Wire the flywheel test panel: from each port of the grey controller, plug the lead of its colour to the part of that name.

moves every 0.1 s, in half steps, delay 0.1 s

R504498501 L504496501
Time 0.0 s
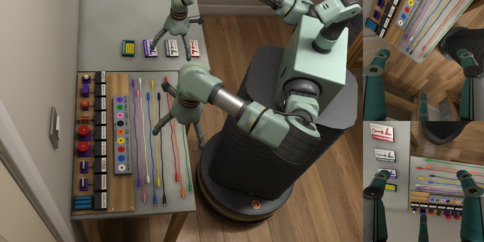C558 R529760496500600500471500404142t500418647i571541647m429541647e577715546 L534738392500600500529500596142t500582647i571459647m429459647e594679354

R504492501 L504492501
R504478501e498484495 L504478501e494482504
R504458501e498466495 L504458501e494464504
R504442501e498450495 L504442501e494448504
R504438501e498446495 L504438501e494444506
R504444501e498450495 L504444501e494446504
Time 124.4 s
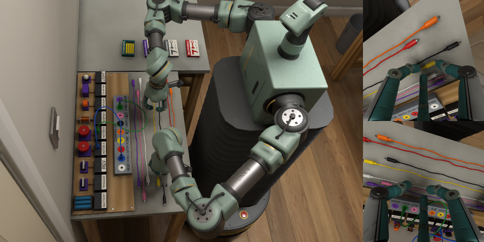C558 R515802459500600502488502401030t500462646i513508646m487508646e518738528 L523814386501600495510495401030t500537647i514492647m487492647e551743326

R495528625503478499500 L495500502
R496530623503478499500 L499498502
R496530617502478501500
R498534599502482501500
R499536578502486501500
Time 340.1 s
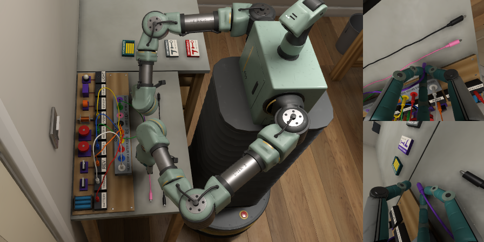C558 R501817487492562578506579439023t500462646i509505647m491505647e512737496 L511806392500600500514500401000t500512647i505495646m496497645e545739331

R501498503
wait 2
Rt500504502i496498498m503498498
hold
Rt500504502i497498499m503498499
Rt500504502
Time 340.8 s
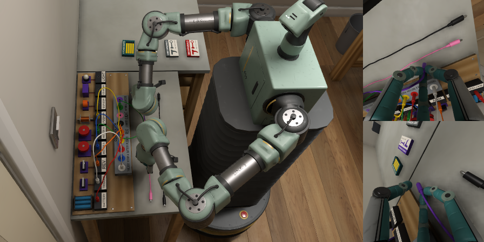C558 R500817488492562578506579439017t500466648i507504646m493504646e512737496 L511806392500600500514500401000t500512647i505495646m496497645e545739331

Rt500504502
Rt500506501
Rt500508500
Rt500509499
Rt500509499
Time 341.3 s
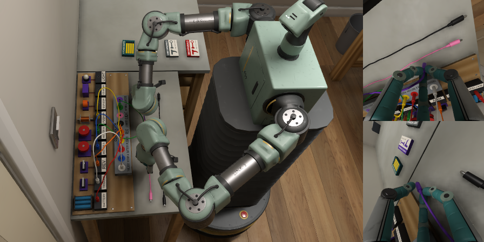C558 R500817488492562578506579439009t500476650i506503646m494503646e512737496 L511806392500600500514500401000t500512647i505495646m496497645e545739331

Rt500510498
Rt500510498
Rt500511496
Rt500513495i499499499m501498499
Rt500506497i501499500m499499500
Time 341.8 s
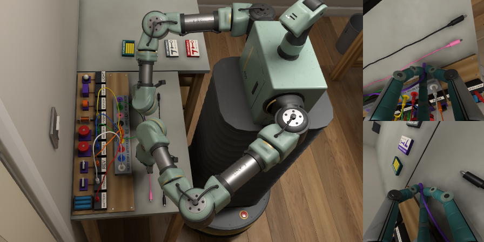C558 R500817488492562578506579439005t500485649i506505646m494505646e512737496 L511806392500600500514500401000t500512647i505495646m496497645e545739331

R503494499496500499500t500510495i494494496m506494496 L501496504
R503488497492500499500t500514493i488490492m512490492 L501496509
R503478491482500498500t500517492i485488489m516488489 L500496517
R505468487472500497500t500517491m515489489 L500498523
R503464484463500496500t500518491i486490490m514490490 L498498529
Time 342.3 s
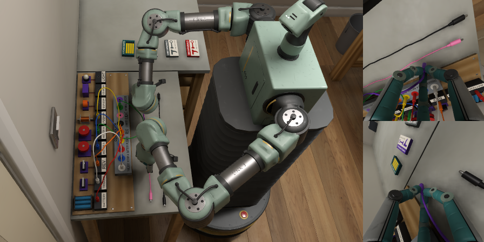C558 R501815486492567574507574433001t500486648i504504645m495504646e512734501 L511806394500600500514500401000t500512647i505495646m496497645e544739333

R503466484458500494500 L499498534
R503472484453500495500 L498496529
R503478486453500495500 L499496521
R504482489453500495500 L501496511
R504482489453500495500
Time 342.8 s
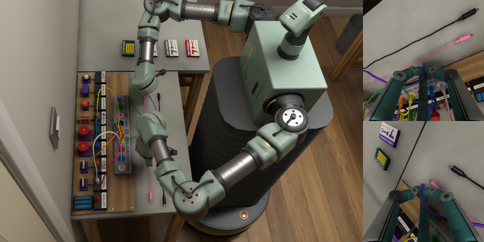C558 R501810482495588548509548413001t500487647i505504645m495504646e515732520 L511806399500600500514500401000t500512647i505495646m496497645e541740336

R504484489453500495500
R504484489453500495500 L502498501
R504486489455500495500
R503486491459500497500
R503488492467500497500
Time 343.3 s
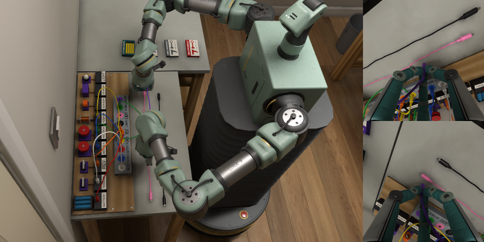C558 R502807478499599514511514402001t500487647i505504645m495504646e522737537 L510806400500600500514500401000t500512647i505495646m496497645e541740337

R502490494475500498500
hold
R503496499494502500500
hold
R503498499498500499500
